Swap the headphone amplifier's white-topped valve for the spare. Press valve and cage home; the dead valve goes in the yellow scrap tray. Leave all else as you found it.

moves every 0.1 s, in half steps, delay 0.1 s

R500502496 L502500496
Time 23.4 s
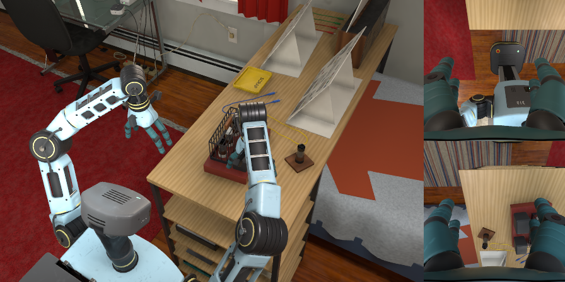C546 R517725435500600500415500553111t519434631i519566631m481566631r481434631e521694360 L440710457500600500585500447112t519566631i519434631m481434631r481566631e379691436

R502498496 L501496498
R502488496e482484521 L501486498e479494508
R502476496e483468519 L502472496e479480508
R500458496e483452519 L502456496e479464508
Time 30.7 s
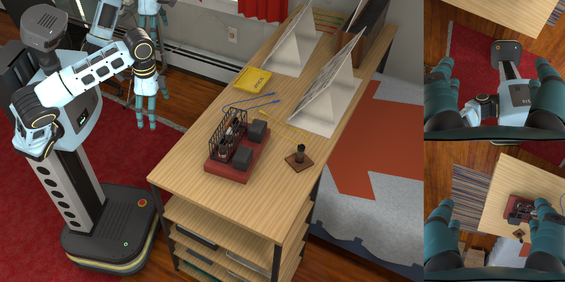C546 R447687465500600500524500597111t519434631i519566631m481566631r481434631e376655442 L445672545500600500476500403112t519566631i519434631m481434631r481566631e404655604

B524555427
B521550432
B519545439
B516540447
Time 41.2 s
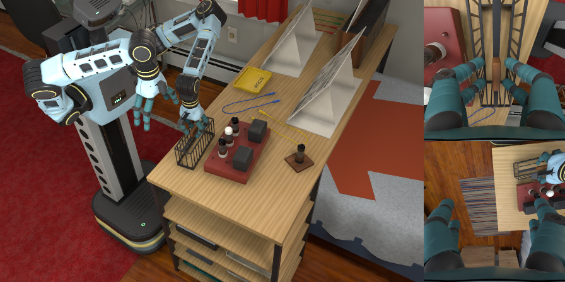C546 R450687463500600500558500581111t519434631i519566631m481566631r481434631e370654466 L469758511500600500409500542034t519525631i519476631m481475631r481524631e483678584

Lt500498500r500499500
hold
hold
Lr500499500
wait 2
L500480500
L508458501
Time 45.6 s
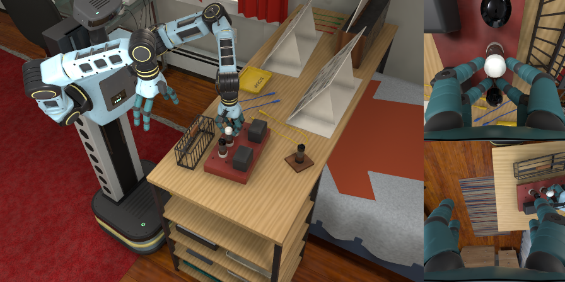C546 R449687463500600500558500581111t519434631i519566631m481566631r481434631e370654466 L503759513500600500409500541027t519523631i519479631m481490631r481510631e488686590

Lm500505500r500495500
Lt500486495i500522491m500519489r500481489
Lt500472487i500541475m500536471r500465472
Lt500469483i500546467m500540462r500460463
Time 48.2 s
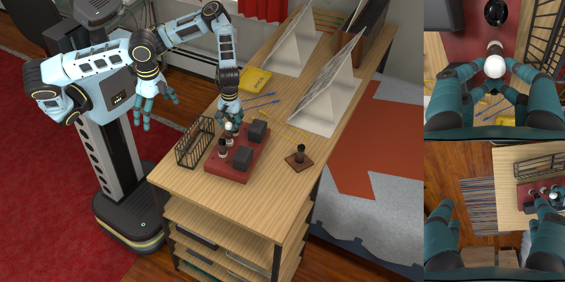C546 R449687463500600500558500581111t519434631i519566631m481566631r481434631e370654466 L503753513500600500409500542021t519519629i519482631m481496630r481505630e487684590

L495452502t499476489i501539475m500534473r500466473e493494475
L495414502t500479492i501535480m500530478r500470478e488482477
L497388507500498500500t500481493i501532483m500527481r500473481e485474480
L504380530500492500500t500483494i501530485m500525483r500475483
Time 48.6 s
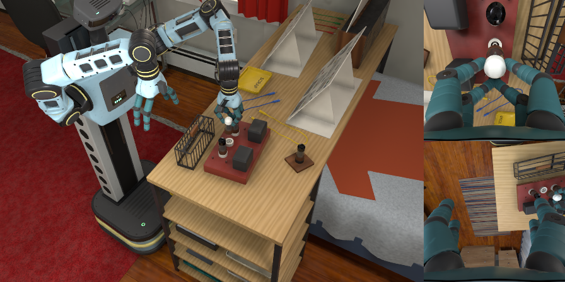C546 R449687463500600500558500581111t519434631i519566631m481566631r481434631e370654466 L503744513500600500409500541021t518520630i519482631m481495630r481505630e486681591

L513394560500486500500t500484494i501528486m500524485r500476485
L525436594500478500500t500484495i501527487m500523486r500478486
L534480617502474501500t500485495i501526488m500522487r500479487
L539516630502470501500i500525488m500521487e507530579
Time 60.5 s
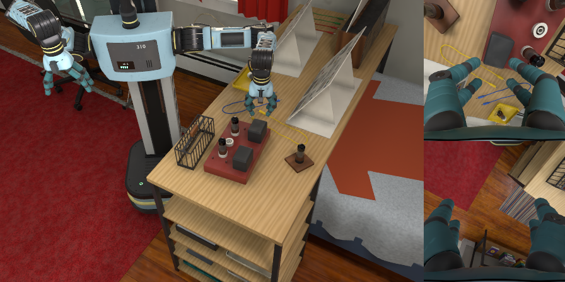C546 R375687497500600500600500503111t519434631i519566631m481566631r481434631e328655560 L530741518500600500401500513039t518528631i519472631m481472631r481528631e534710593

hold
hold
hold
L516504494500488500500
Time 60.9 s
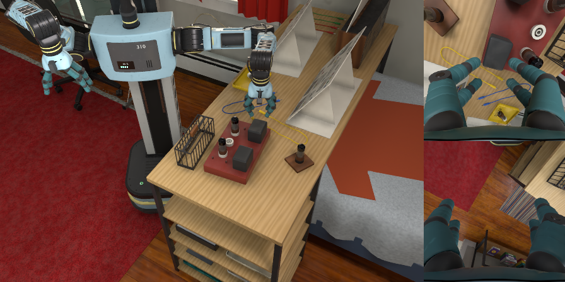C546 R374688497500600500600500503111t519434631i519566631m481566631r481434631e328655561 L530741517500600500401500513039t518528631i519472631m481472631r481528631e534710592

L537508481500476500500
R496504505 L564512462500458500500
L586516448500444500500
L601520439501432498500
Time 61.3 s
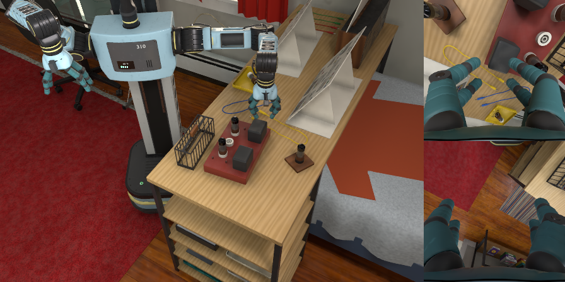C546 R375687497500600500600500503111t519434631i519566631m481566631r481434631e328655561 L535742514499600500400499502039t518528631i519472631m481472631r481528631e534709590

L607522435499428497500
L603528438499428497500
L596536444497432497500
L571544461498448495500
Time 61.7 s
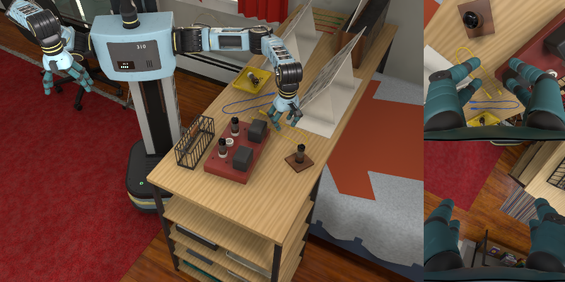C546 R375688497500600500600500503111t519434631i519566631m481566631r481434631e328655561 L553746503498600501407499464039t518528631i519472631m481472631r481528631e531704578

L543544477498466495500
L518532493
hold
L494506508
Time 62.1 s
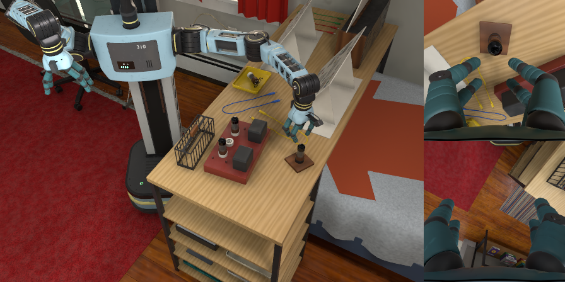C546 R375688497500600500600500503111t519434631i519566631m481566631r481434631e328655561 L563752496499600501418500443039t518528631i519472631m481472631r481528631e527703567

hold
hold
hold
L489500510500500500500
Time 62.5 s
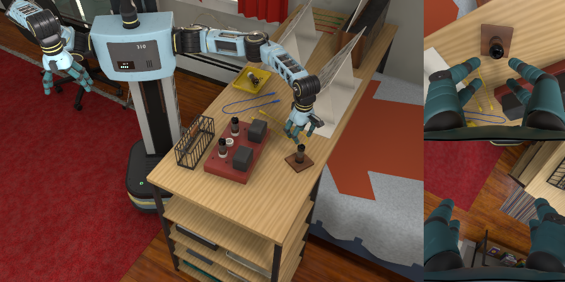C546 R375688498500600500600500503111t519434631i519566631m481566631r481434631e328655561 L564753496500600500418500442039t518528631i519472631m481472631r481528631e527703567

L488512508
L488530503
L487554501500500500500
L488570503
L488572508
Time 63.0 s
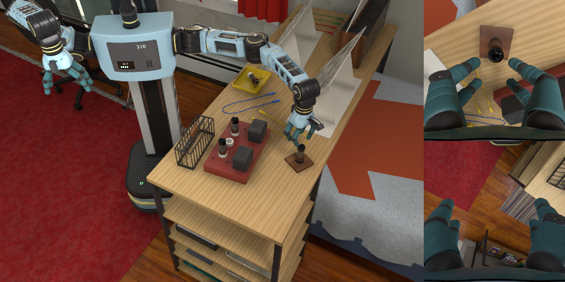C546 R375688498500600500600500503111t519434631i519566631m481566631r481434631e328655561 L564757495500600500418500442039t518528631i519472631m481472631r481528631e526704566

L491560511
L490540513
L490520513
hold
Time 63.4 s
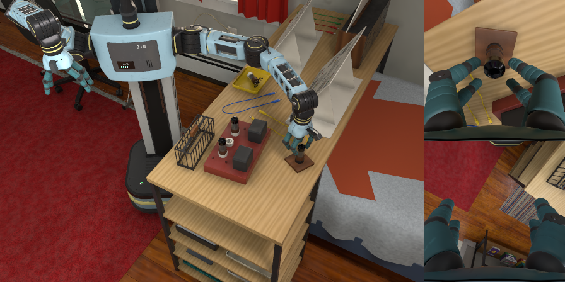C546 R375688497500600500600500503111t519434631i519566631m481566631r481434631e328655561 L564768494500600500419500442039t518528631i519472631m481472631r481528631e527708566

hold
Lt500495500i500505500m500505500r500495500
L487500510
Lt500495500i500505500r500495500
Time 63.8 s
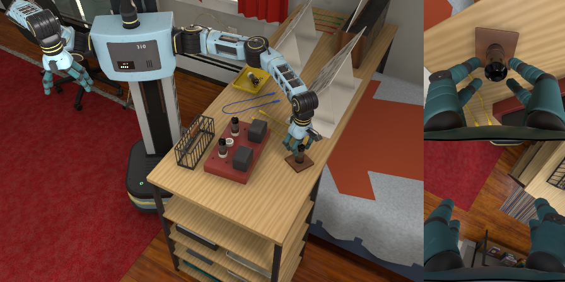C546 R375688498500600500600500503111t519434631i519566631m481566631r481434631e328655561 L564769495500600500419500442037t518526631i519473631m481473631r481527631e527708566

Lt500495500i500505500m500504500r500495500
Lt500495500i500505500m500504500r500495500
Lt500495500i500505500m500504500r500495500
Lt500501500i500499500m500504500r500495500
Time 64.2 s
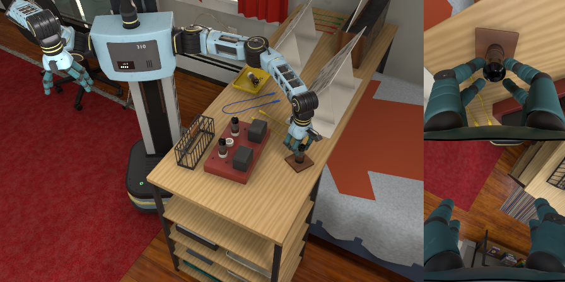C546 R375688497500600500600500503111t519434631i519566631m481566631r481434631e328655561 L564769495500600500419500442026t518520631i519479631m481478631r481521631e527708566

Lm500504501r500495500
Lm500504501r500495500
Lm500505500r500495500
Li500501500m500506500r500495500
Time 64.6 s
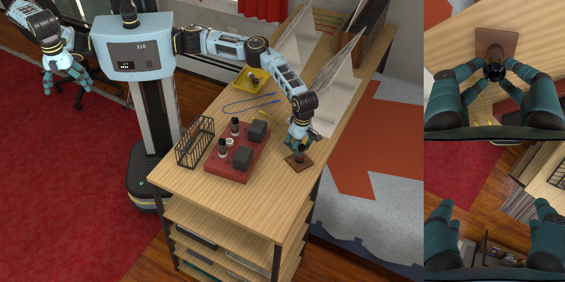C546 R375688498500600500600500503111t519434631i519566631m481566631r481434631e328655561 L564769495500600500419500442027t518522631i519478631m481483631r481515631e527708566

Lm500506500r500495500
Lm500506500r500495500
Lm500506500r500495500
Lm500506500r500495500
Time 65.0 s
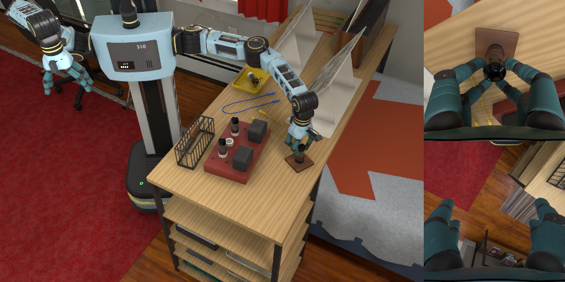C546 R375688498500600500600500503111t519434631i519566631m481566631r481434631e328655561 L564769495500600500419500442027t518522631i519478631m481490631r481509631e527708566

Lt500492498i500512496m500511495r500490495
Lt500477490i500534483m500530479r500470479
Lt500466480i500547466m500542460r500458460
L487492510t500464478i500549461m500543455r500457455
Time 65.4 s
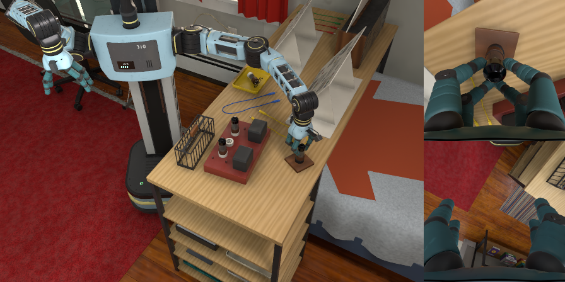C546 R375688497500600500600500503111t519434631i519566631m481566631r481434631e328655561 L564769495500600500419500442022t518519630i519481631m481495631r481505630e527708566

L487482510t500466479i500549460
L484470511
L484466511
L484470511t501467480
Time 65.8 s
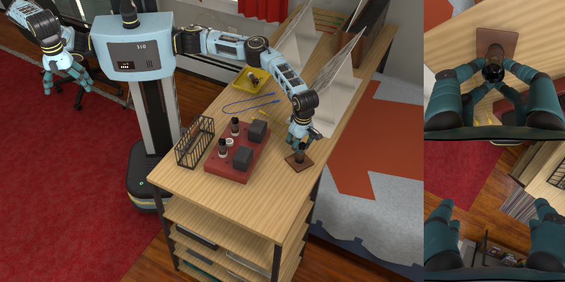C546 R375688497500600500600500503111t519434631i519566631m481566631r481434631e328655561 L564767495500600500419500441020t518517629i519481631m481495630r481504630e527708566

hold
L483490508
hold
hold
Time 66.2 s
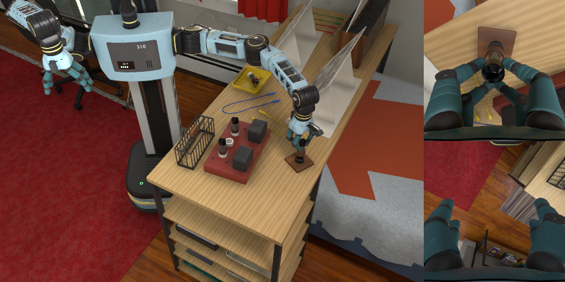C546 R375688498500600500600500503111t519434631i519566631m481566631r481434631e328655561 L564763495500600500419500441020t519517629i519481631m481495630r481504630e527706567

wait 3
L485500509
L483500508
hold
hold
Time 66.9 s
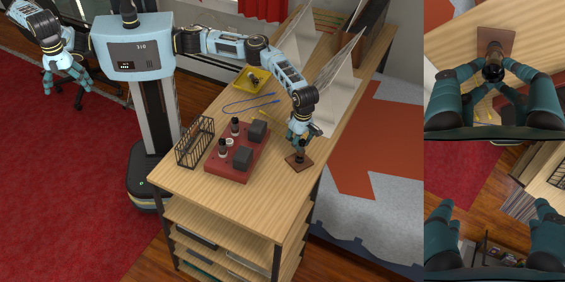C546 R375688497500600500600500503111t519434631i519566631m481566631r481434631e328655561 L564763494500600500419500442020t519517629i519481631m481495630r481504630e527706566

hold
L475488513500508500500t499469482i501547463m500541459r500459459
L459474519500518500500t499474487i501542472m500537469r500463469
L434454526500530500500t499477490i501538477m500533474r500467474e504488515
L413438530500540500500t500479491i501535480m500530477r500470477e508484523
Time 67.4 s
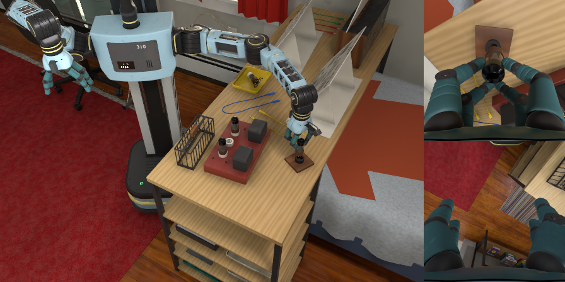C546 R375688497500600500600500503111t519434631i519566631m481566631r481434631e328655561 L562761495500600500417500444020t519518629i519481631m481495630r481504630e528706569

L399426532500546500500t500481492i501533482m500528480r500472480e507486525
L393422534500550500500t500482493i501531484m500527482r500473482e504484515
L392428538502552501500t500483494i501530485m500525483r500475483
L387436538502554501500t500484494i501529486m500525484r500476484
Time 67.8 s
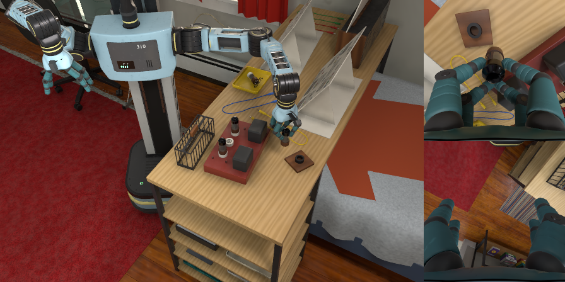C546 R375688498500600500600500503111t519434631i519566631m481566631r481434631e328655561 L548750499501600499406501465021t518518630i519481631m481495630r481504630e531704578

L380452542504558502500i501528487m500524485r500476485
L374468544504562502500t500484494i501527487r500477485
L372488545503564503500i501527487m500523485
L371504542503564503500i501527488r500477486
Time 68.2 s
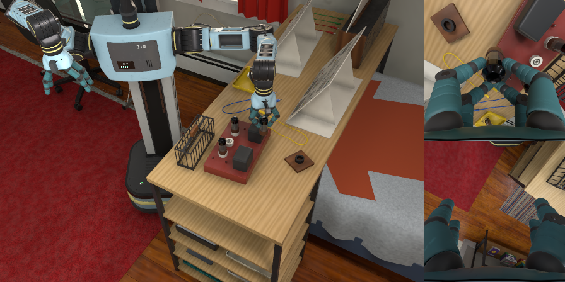C546 R375688498500600500600500503111t519434631i519566631m481566631r481434631e328655561 L530741505502600498400502497021t518518630i519481631m481495630r481505630e532705583

L375524542503560503500t500485495i501527488m500523486
L386536538504554502500i501527488r500478486
L413544530501542503500i501527488
L443546521501528503500t500484494i501526488
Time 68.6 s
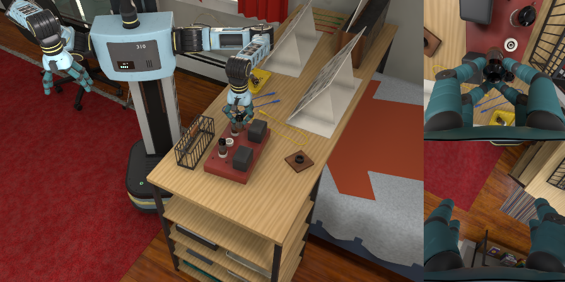C546 R375688498500600500600500503111t519434631i519566631m481566631r481434631e328655561 L510744511501600499405502531022t518519630i519481631m481495630r481505630e533706584

L468534512i501526488
Li501526488
Li501526488m500522486
Li501526488
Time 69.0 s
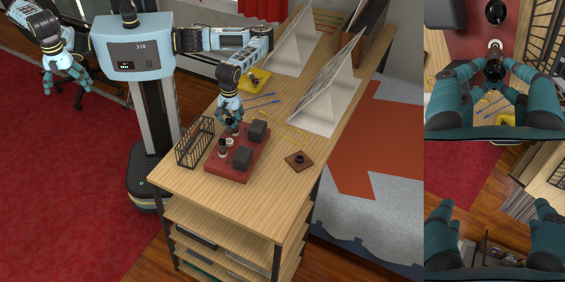C546 R375688498500600500600500503111t519434631i519566631m481566631r481434631e328655561 L503750513501600499409501542021t518519630i519481631m481495630r481505630e533707584

Li501526488
Li501526488
Li501526488
Li502526488
L498500504i502526488
Li502526488
Li502526488
Li502526488
Li502526488
Li502526488
Li502526488
L497510503t500475488i501538477m500534474r500467474
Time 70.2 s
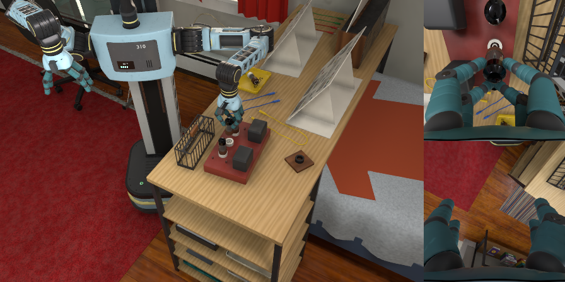C546 R375688498500600500600500503111t519434631i519566631m481566631r481434631e328655561 L503750513500600499409500542021t518519630i519481631m481494630r481505630e533707585

L496526500502500501500t500466479i501548461m500543457r500458457
L494540499t500465479i501548460m500543456r500457456
L494542499t500466480i501549459
L496538500i501549459
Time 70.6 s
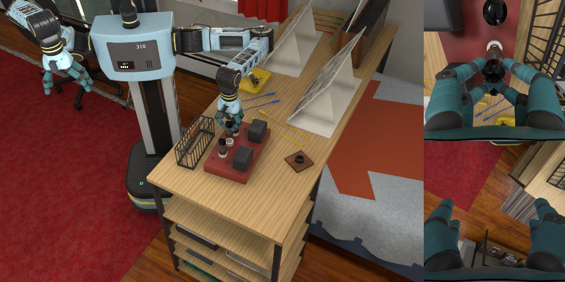C546 R375688498500600500600500503111t519434631i519566631m481566631r481434631e328655561 L503754513500600500409500542020t518518630i519481631m481495630r481504630e533707584

L497530503i501549459
L497520503
L497512503
hold
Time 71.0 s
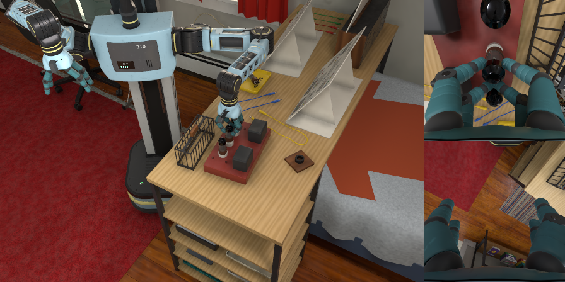C546 R375688498500600500600500503111t519434631i519566631m481566631r481434631e328655561 L503759513500600500409500542020t518518630i519482631m481495630r481504630e533708584

hold
hold
L496506505
L496514505
L497520503
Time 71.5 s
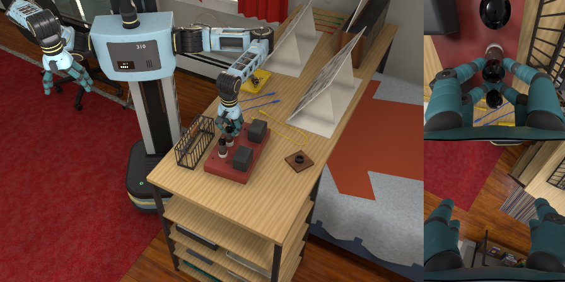C546 R375688498500600500600500503111t519434631i519566631m481566631r481434631e328655561 L503760513500600500409500542020t518518630i519482631m481495630r481504630e533709584

L497524503
L497524503
L498530504
L498530504t500466479i500548461
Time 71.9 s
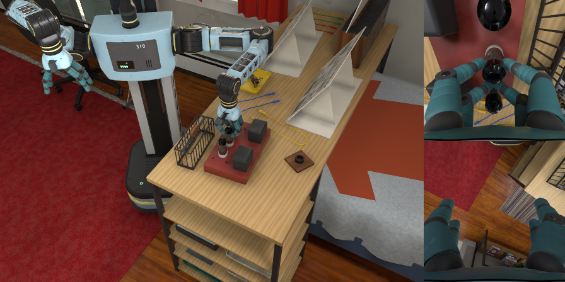C546 R374687498500600500600500503111t519434631i519566631m481566631r481434631e328655561 L502761512500600499409501542020t518518629i519482630m481495630r481504630e533709585

hold
hold
hold
hold
L500516504
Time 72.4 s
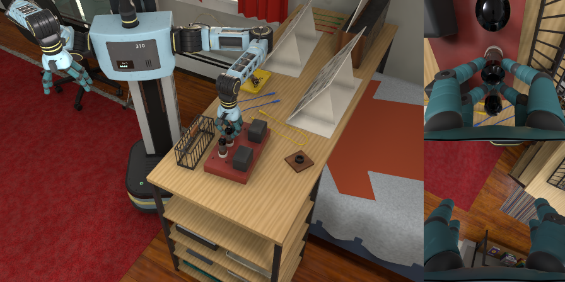C546 R374688498500600500600500503111t519434631i519566631m481566631r481434631e328655561 L502762512500600498409501542020t518517628i519481630m481495630r481504630e533709585

L500506504
L500498504
L500492504505500498500
L500490504
hold
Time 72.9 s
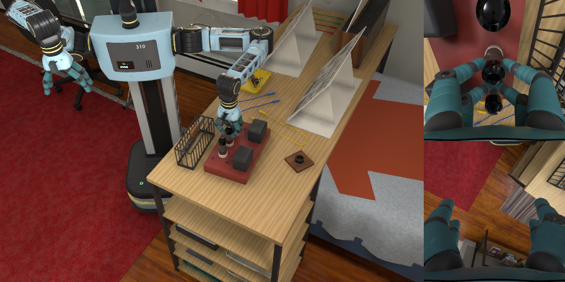C546 R375688497500600500600500502111t519434631i519566631m481566631r481434631e328655561 L502762512500600499409500542020t518517629i519481630m481495630r481504630e533709585

hold
hold
L498496504
L498500504t500474487i500541474m500536470r500464470
Lt500490496i500516494m500515492r500486492
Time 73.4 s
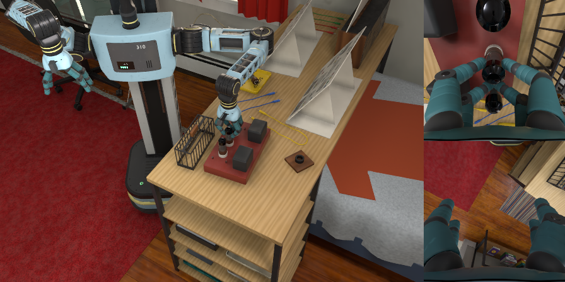C546 R375688497500600500600500503111t519434631i519566631m481566631r481434631e328655561 L502761512500600501409500542020t518517629i519481630m481495630r481504630e533709584

Lt500501500i500499500m500499500r500501500
Lt500503500i500497500m500497500r500503500
Lt500504500i500495500m500495500r500504500
Lt500514501i500487500m500479500r500522500
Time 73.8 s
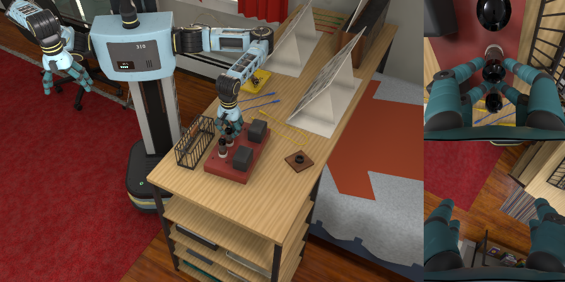C546 R375688498500600500600500503111t519434631i519566631m481566631r481434631e328655561 L502761512500600500409500542026t518521629i519478631m481492631r481507630e533709584

Lt500517501i500489500m500479500r500522501
Lt500509501i500496500
Lt500498501m500492500
Lr500504500
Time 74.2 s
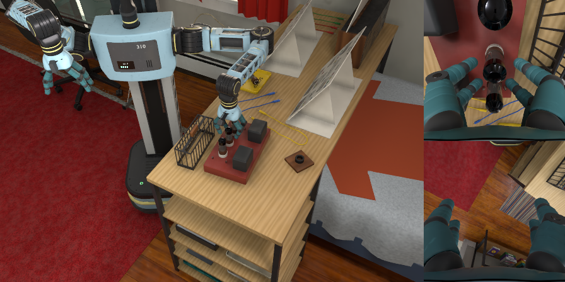C546 R375688497500600500600500503111t519434631i519566631m481566631r481434631e328655561 L503761512500600500409500542050t518535631i519469631m481472631r481527631e533709584

L497498503
L498480504
L497456503t500495500i500505500m500505500r500495500
L491422505t500495500r500495500e493474482
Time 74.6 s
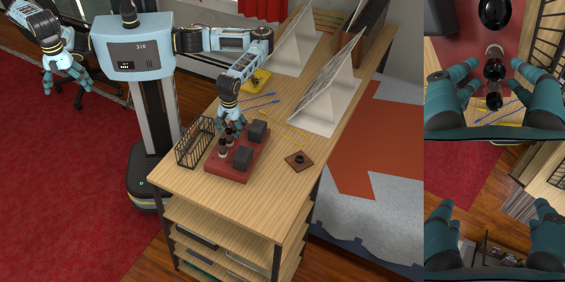C546 R375688497500600500600500503111t519434631i519566631m481566631r481434631e328655561 L503760512500600500409500542043t518530631i519470631m481470631r481530631e533709584

L479398504t500495500i500505500m500505500r500495500
L454392502t500495500i500505500m500505500r500495500
L425402502i500505500m500504500r500496500
L395432500t500491497i500513496m500513496r500487496
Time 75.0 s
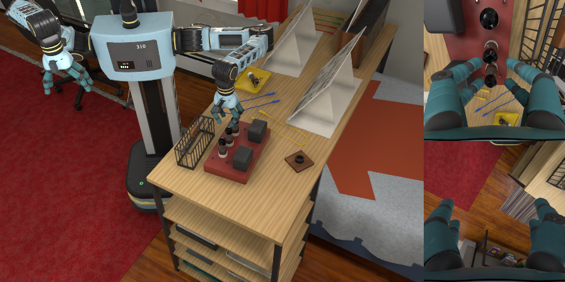C546 R375688498500600500600500503111t519434631i519566631m481566631r481434631e328655561 L499744512500600500409500542030t518523631i519476631m481477631r481523631e532705582

L376464501t500499500i500502500m500502500r500498500
L367494501
L371516501e462468431
L397532501
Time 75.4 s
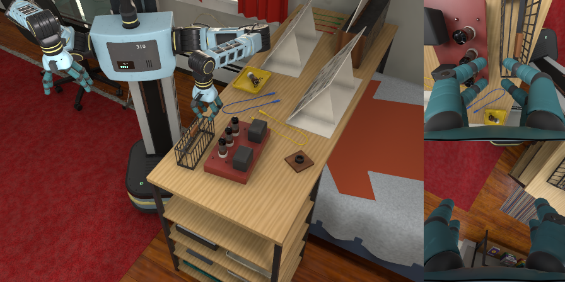C546 R375688497500600500600500503111t519434631i519566631m481566631r481434631e328655561 L480738512501600500409501542024t518521631i519480630m481481631r481519631e527697572

L429540502
L462532503
L483520504m500499500r500501500
hold
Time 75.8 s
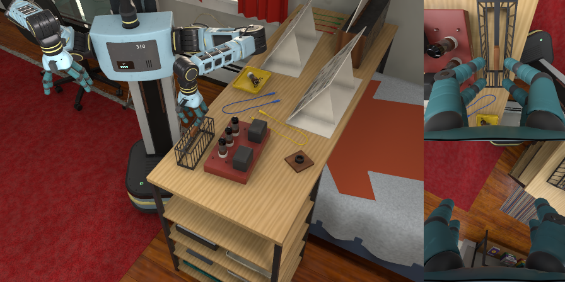C546 R375688497500600500600500503111t519434631i519566631m481566631r481434631e328655561 L469743512501600501409501542025t518521631i519479631m481480631r481520631e523694564

hold
hold
L492520503499498502500
L490540502499496502500
L492560503
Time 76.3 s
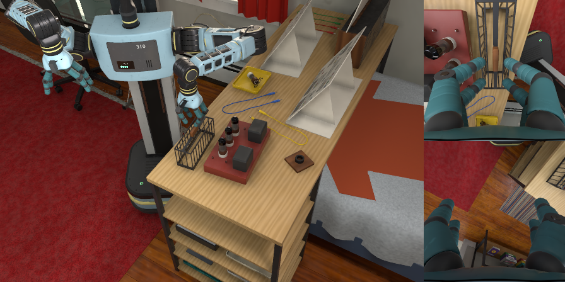C546 R375688498500600500600500503111t519434631i519566631m481566631r481434631e328655561 L469744512500600500409500542026t518521631i519479631m481479631r481521631e523695564

L495566502
L497560503
L497546503
L497528503
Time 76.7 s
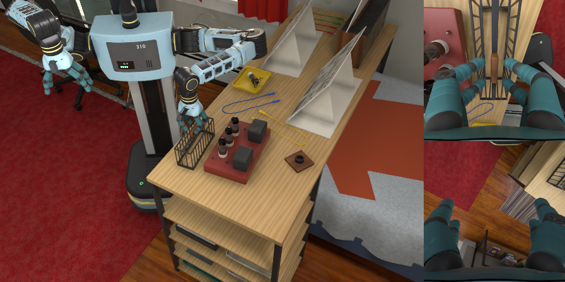C546 R375688497500600500600500503111t519434631i519566631m481566631r481434631e328655561 L468754512500600500409500541026t518521631i519479631m481479631r481521631e524698563

hold
L497506503
Lt500495500i500504500m500505500r500495500
hold
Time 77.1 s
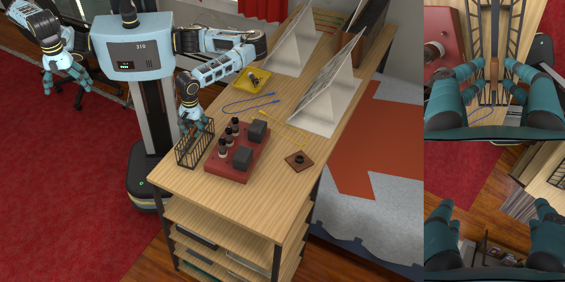C546 R375688498500600500600500503111t519434631i519566631m481566631r481434631e328655561 L468757512500600500409500540026t518521631i519479631m481479631r481521631e524699563

Lt500495500i500504500r500495500
Lt500495500i500504500m500505500r500495500
Lt500495500i500504500m500505500r500495500
Lt500495500i500504500m500505500r500495500
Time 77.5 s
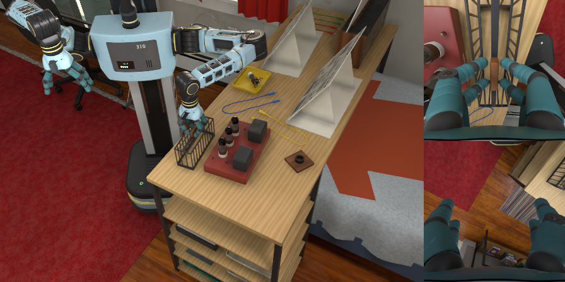C546 R375688498500600500600500503111t519434631i519566631m481566631r481434631e328655561 L468758512500600500409500541015t518515631i519484631m481484631r481516631e524699563

Lt500499500i500504500m500505500r500495500
L497500503i500504500m500499500r500499500
Lt500491496i500510496m500511495r500489495
Lt500477488i500530482m500532481r500469481
Lt500467478i500543464m500545463r500456463
